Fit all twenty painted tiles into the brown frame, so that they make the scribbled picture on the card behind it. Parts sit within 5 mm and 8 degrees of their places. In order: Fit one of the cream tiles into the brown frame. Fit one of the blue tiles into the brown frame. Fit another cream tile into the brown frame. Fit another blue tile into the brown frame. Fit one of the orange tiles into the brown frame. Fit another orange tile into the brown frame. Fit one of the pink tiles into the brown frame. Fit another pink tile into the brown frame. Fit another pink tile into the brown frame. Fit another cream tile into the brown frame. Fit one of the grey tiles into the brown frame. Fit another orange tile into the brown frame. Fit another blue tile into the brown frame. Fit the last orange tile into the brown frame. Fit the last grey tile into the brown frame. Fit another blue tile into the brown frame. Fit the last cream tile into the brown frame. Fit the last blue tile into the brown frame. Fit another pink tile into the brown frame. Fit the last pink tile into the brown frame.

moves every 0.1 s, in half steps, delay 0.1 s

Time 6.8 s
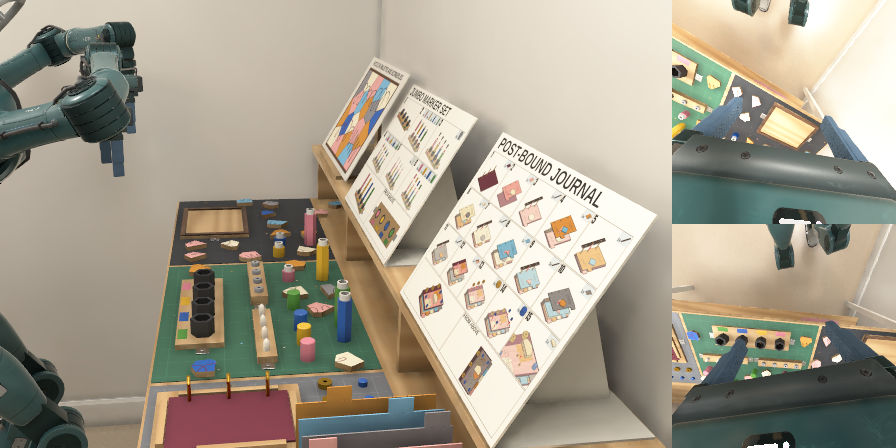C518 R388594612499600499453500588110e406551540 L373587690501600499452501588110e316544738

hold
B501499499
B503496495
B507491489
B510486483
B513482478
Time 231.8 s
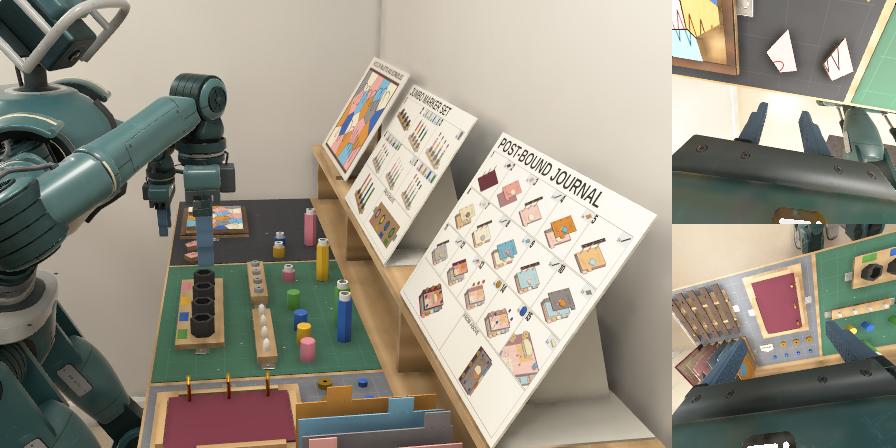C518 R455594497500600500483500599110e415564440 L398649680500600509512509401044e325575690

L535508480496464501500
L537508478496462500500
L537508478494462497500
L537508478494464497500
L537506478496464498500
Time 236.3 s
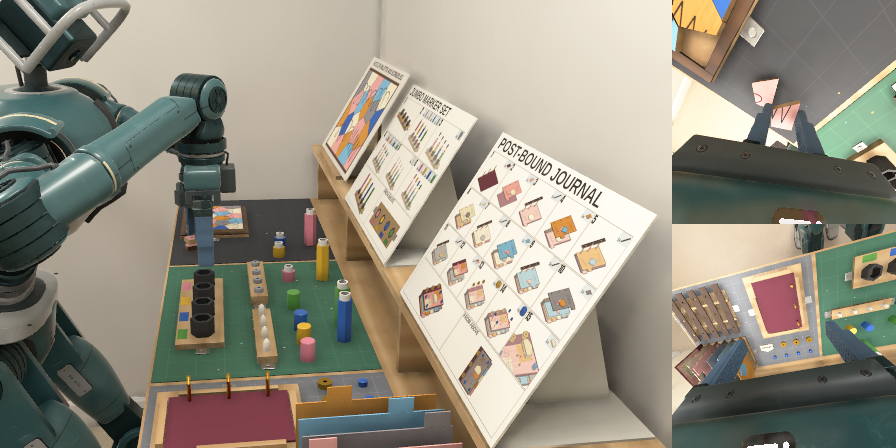C518 R455594497500600500483500599110e416564440 L415652681500600499558499418032e347574699

L482500595502538500500
L483500593502538500500
L483502587500536500500e489504495
L487506577500532500500e494506497
L491506553502522500500e500502500
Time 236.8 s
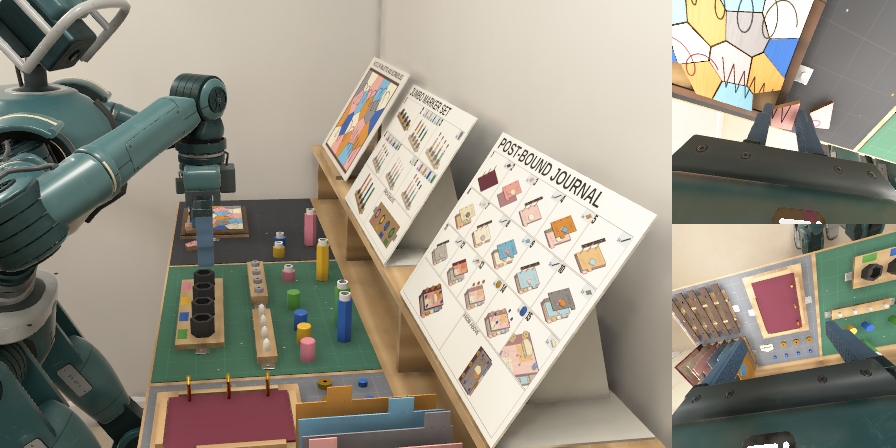C518 R455594497500600500483500599110e415564440 L410652706500600499527499404032e340574697

L494506530502514500500e502502500
L499504512
hold
hold
hold
L500500496
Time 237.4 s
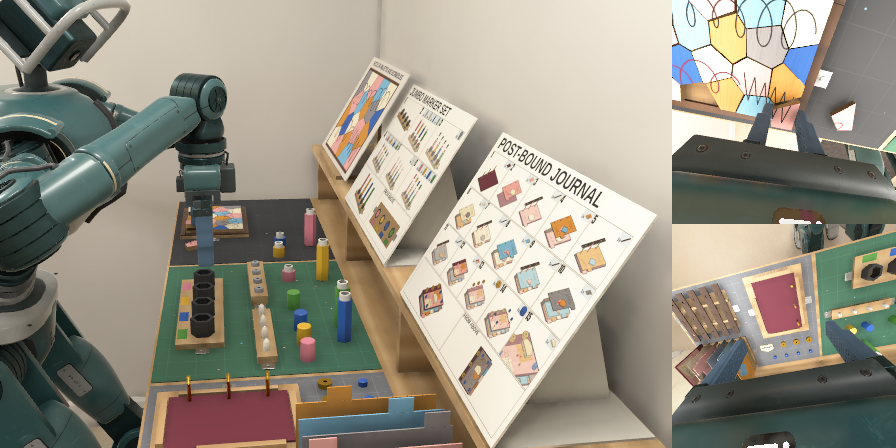C518 R455594497500600500483500599110e416565440 L409653712500600500518500402032e340574697

hold
L500504498
L500506498
L500508498
L500508500
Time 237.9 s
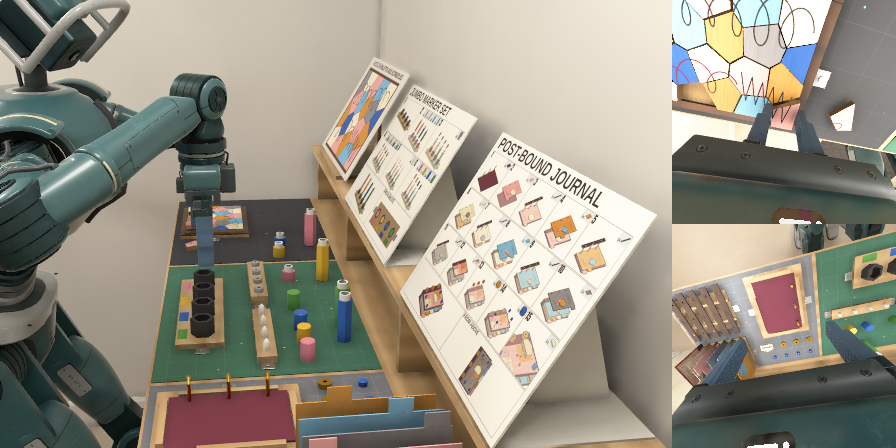C518 R455594497500600500483500599110e416565440 L409654711500600500518500402032e340574697

L500508500
L500508500
L500506500
L500504500
hold
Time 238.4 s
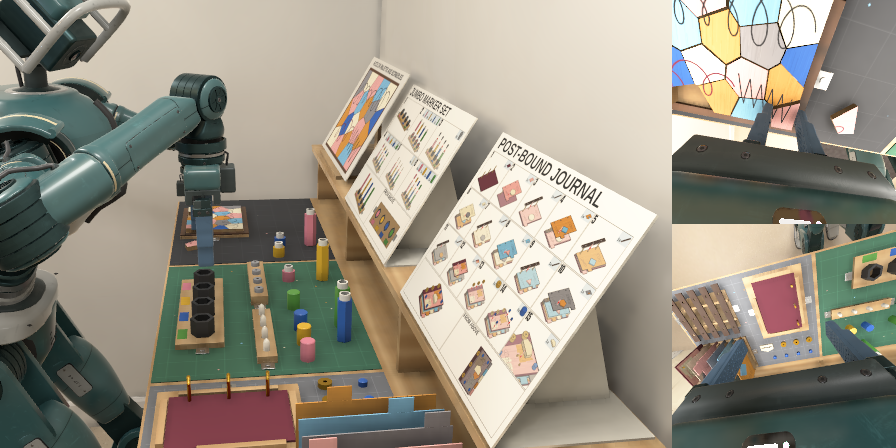C518 R455594497500600500483500599110e416565440 L409656711500600500518500402032e341574697

hold
L500500500
hold
L500500500500500500510
L500500500500500500508
hold
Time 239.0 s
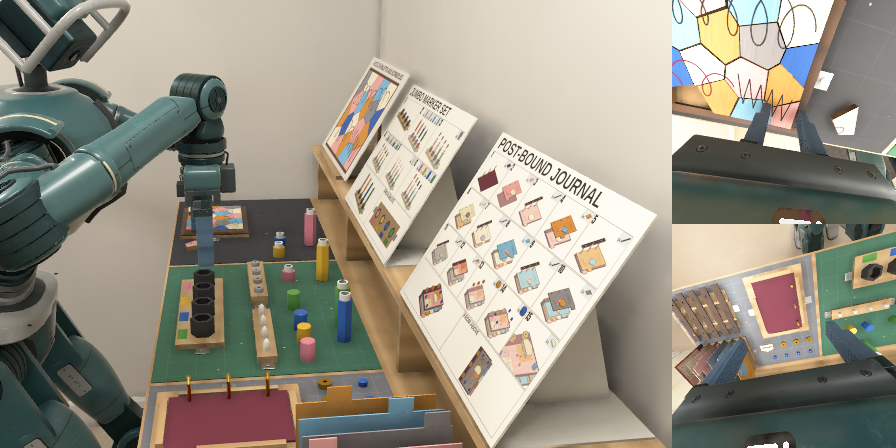C518 R455594497500600500483500599110e416565440 L409656711500600500518500402041e341574697

hold
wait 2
L500490500
L500482498500500500505
L501480490500496500500
L505484478500488500500
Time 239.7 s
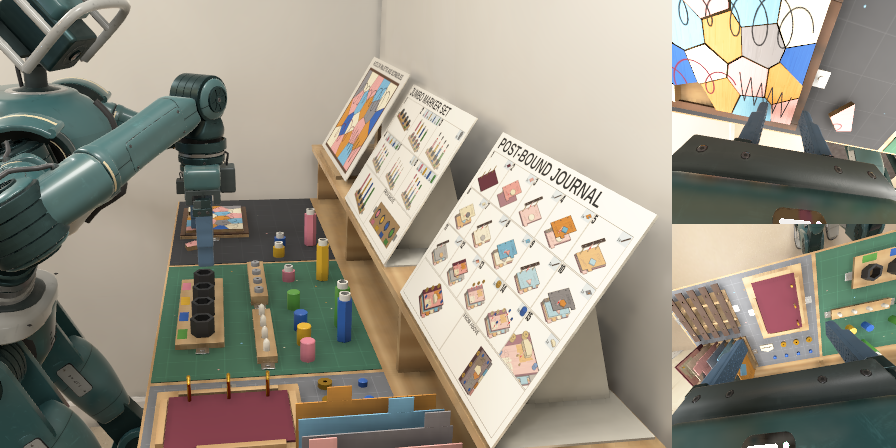C518 R455594497500600500483500599110e416565440 L409654710500600500518500402045e340574697

L510490455500478500500
L514498435500468500500
L517500428500462500500
L515500427500462500500
L511500443500470500500
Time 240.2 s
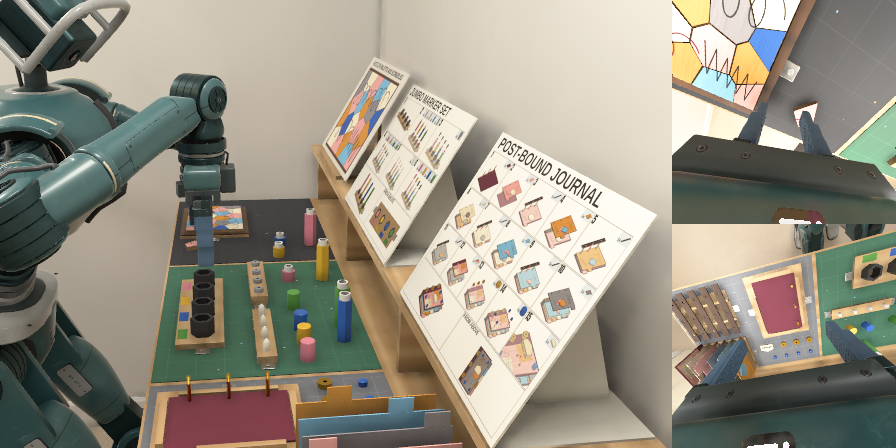C518 R455594497500600500483500599110e416565440 L413652695500600500544500410045e341573697

L509500459498480500500
L505500478498490500500
hold
hold
hold
L500514502
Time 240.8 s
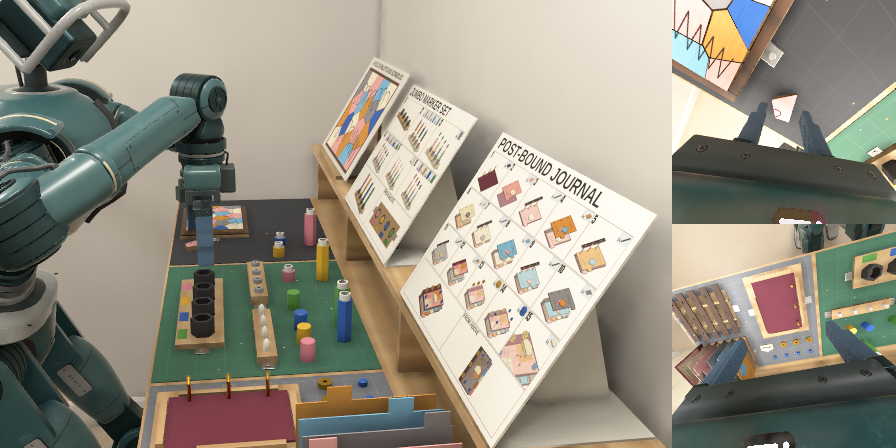C518 R455594497500600500483500599110e416564440 L414652688500600500555500417045e344573698

L500526504
L500528504
L498524502
L500518500
L500512498
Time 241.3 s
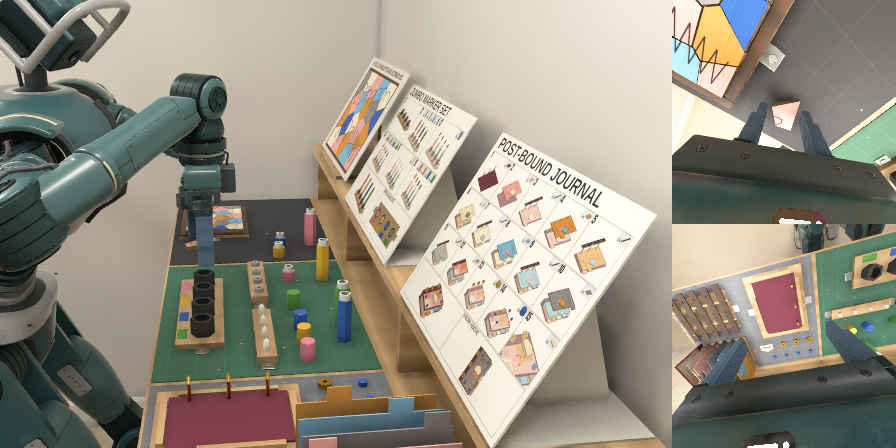C518 R455594497500600500483500599110e416565440 L414658688500600500555500417045e346573699

L500506500
L500502500
hold
L500500500502500500493
hold
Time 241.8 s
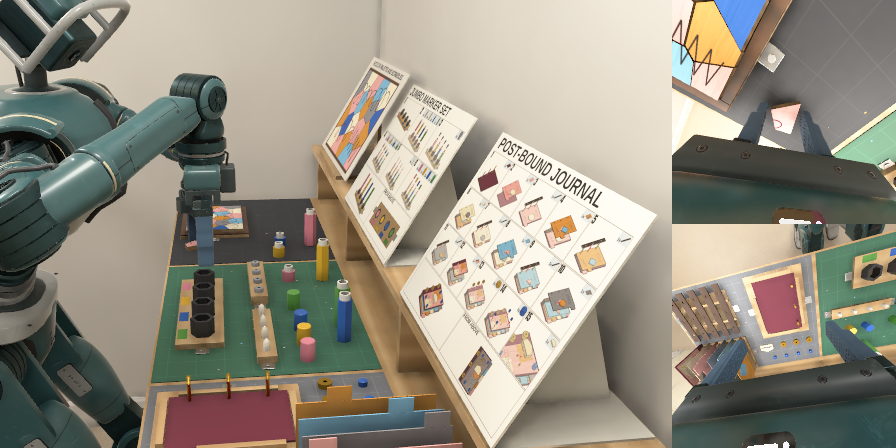C518 R455594497500600500483500599110e416565440 L414659688500600500555500416045e347573699

hold
L500500500500500500493
hold
L500500500498500500493
hold
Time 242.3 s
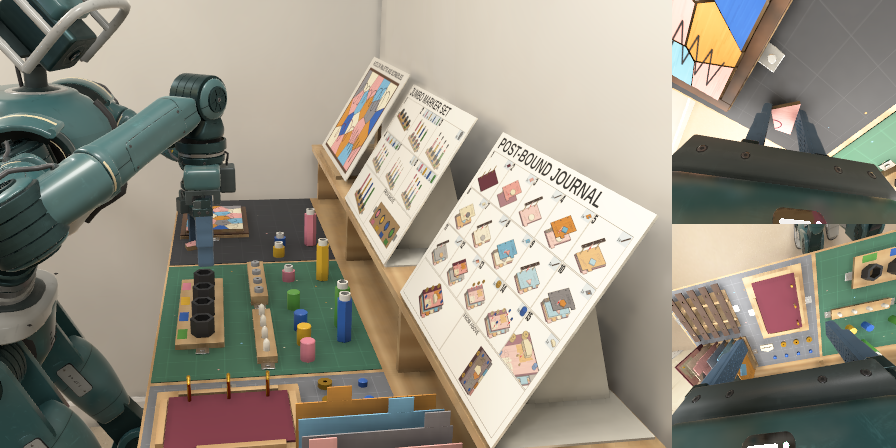C518 R455594497500600500483500599110e416565440 L414659688500600501555501416034e347573699

L500500500500500500493
L500500500502500500504
L500494500
L500486500e489506495
L500478500
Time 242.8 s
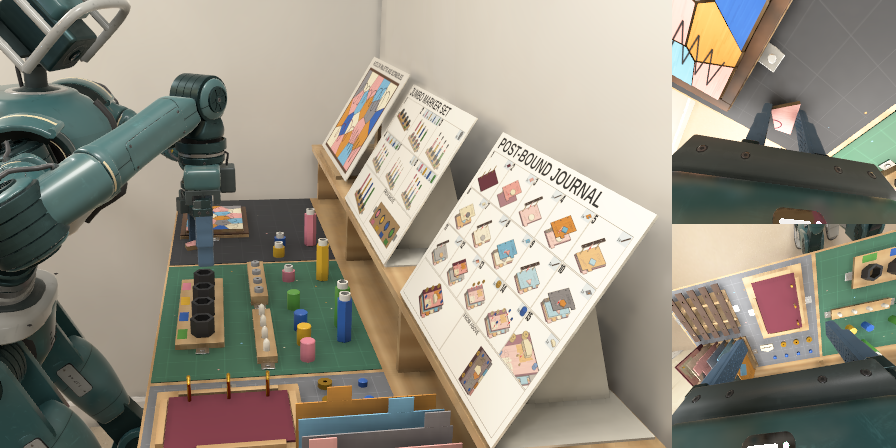C518 R455594497500600500483500599110e416565440 L414659688500600501555501416034e347573699

L500476500
L500478500
L500480500
L500488500
hold
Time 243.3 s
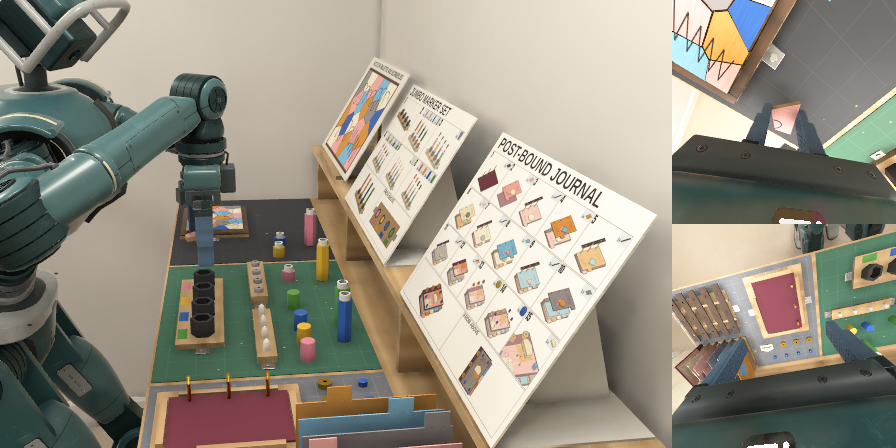C518 R455594497500600500483500599110e416564440 L414653688500600500555500417034e344574698

hold
hold
L500500504500506500500
L499500510500512500500
L495498522500522500500
L492496529502532500500
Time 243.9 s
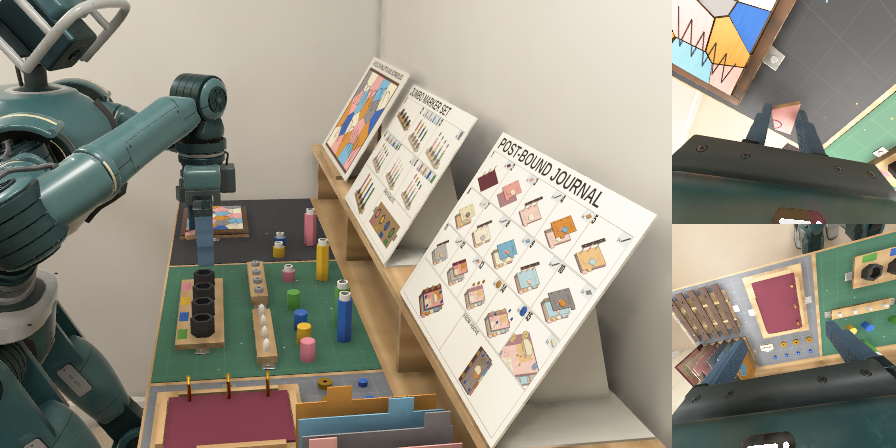C518 R455594497500600500483500599110e416564440 L414652689500600501551501414034e344574698

L490496533502536502500
L492496535504536502500
L494498535504538500500
L492498533502538500500
L492498533502536500500e487506494
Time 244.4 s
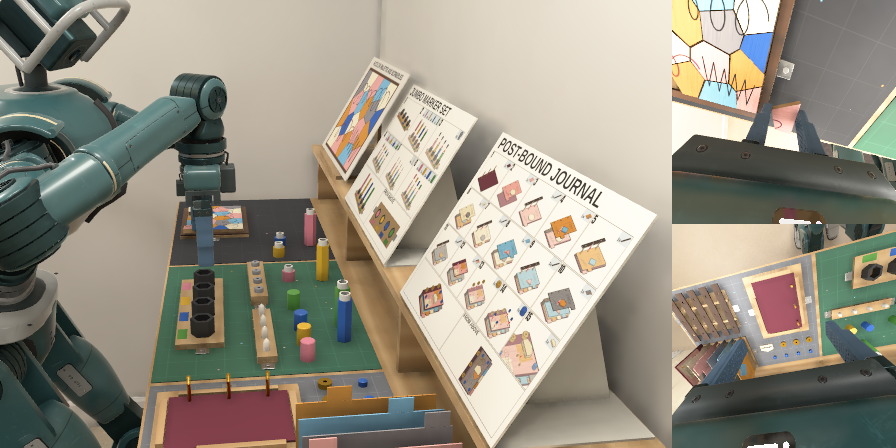C518 R455594497500600500483500599110e415564440 L412651698499600503520503402034e341573697

L492498533504538500500
L494500535504538500500
L492500535502538500500
L492500533502536498500
L494500534502538498500
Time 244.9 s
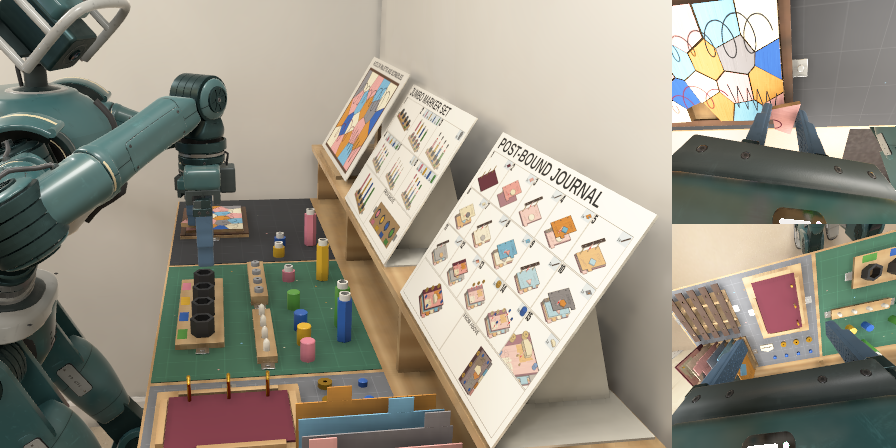C518 R455594497500600500483500599110e415564440 L409651708500600505484505402034e338574696

L494500534504538499500
L494500534504538499500
L492500533502536498500e491506495
L492498535502536498500
L494500534502538498500
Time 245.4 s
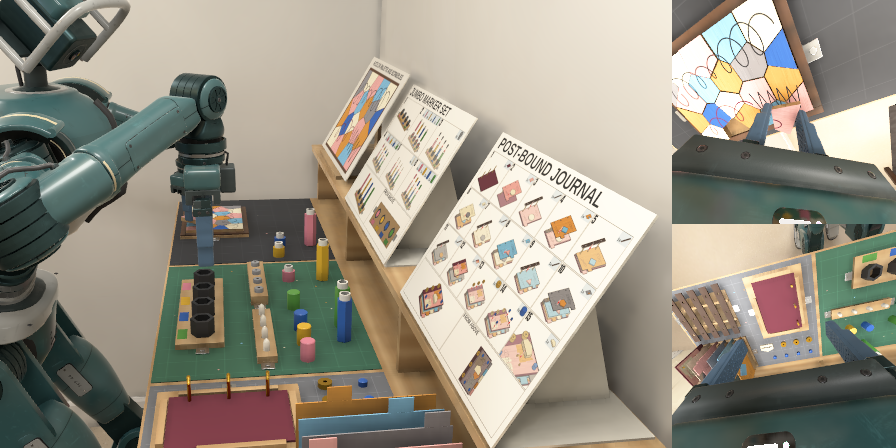C518 R455594497500600500483500599110e415564440 L407651717504600508450509414034e336574695

L494500534502538498500
L494500534502538498500
L492500533502538498500
L492500533502538498500
L494500534502536498500e500504500
